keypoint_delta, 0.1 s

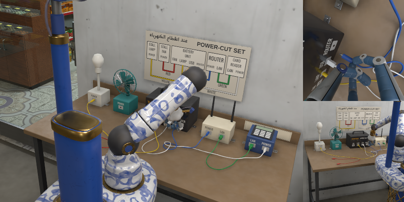R 162 841 1436, 17 95 27, -47 32 -82, 14, tips 0 28 100, 8 2 135, -9 2 136. Base. Camera 894, 2 43 90, 100 -4 0

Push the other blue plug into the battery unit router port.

R508517517494503490507494512i491500495m509499495 B500500500
